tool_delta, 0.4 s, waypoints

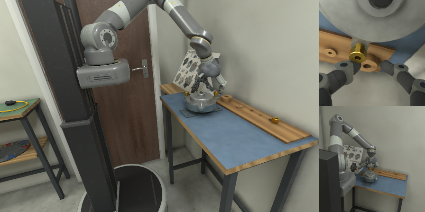R 287 282 803, 37 90 22, -54 1 84, 32, tips 0 -31 176, 30 124 157, 0 24 178, -30 125 157. Camera 372, -3 41 91, 100 7 0

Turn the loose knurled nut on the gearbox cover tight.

R538477485499501501496t500506499i500500500m500501500r500500501
